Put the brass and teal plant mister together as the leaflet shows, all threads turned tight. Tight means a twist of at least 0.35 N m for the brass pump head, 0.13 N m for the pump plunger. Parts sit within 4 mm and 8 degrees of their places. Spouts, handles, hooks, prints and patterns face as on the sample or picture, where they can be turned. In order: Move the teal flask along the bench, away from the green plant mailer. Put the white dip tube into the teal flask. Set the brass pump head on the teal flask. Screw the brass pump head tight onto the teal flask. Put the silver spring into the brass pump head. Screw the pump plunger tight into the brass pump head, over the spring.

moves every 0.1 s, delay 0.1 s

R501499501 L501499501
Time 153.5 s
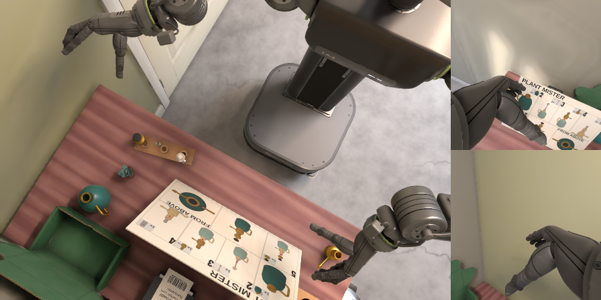C580 R439662321448560439414459532081t513490603i518589604m503590605r489590602l476588586e482639415 L542683232423562513491470595081t513510603i518411604m503411605r489410602l476412586e649664248

Lm500501500
Li498500500m500516499r500509501l500502501
Li497500500m500537488r500536496l502520506
Li496500500m501547468r502554473l505545497
Li497500500m502536463r502544457l506552473
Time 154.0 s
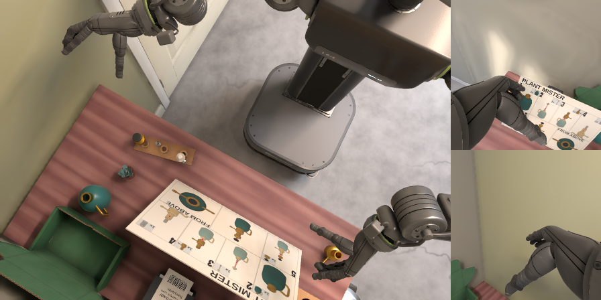C580 R439662321448561439414459532081t513490603i518589604m503590605r489590602l476588586e482639415 L542683232423562513491470595073t513510603i515411604m503438599r489434602l477424590e649664248

Lm501516473r502521462l503532461
Li499500500r501503480l502511470
Lm500501495l500500486
Lm500500496r500499496l501500495
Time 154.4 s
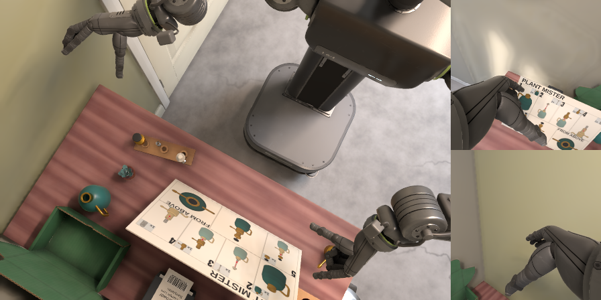C580 R439662321448561439414459532081t513490603i518589604m503590605r489590602l476588586e482639415 L542683232423562513491470595061t513511603i513411604m505463566r492467559l482468554e649664248

R501498501 L501498501
R501492501e499493499 L501493501r500500498e500493500
R502484501e499485499 L501485501e500485500
R502476501e499477499 L502476500e500477500
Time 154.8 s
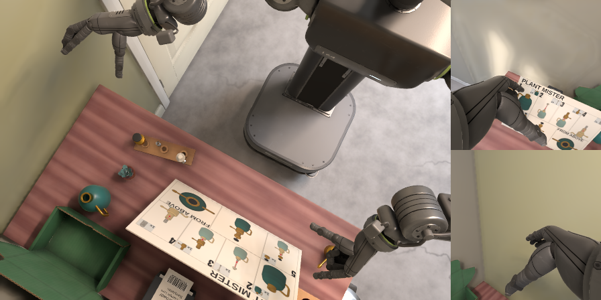C580 R439661321449561439414459532081t513490603i518589604m503590605r489590602l476588586e482639415 L542683232423562513491470595061t513511603i513411604m505463563r492466556l482468550e649663248

R502469501e500473499 L502469501e500472500
R501467501e500472499 L502467501e499471500
R501467501e500472499 L501467501e499471500
R501470501e499472499 L501471500e499473500
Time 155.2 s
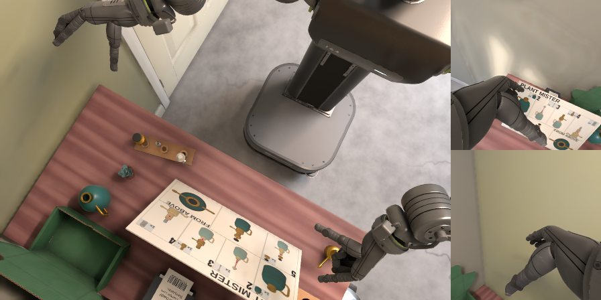C580 R439652321449561439414460532081t513490603i518589604m503590605r489590602l476588586e482631415 L543674232423562513491470595061t513511603i513411604m505463563r492466556l482468550e649655248

R501470501e499471499 L501471500e499472500
R501470501e499471499 L501470500e500471500
R501470501e499471499 L501470501e500471500
R502471501e499471499 L501471501e500471500
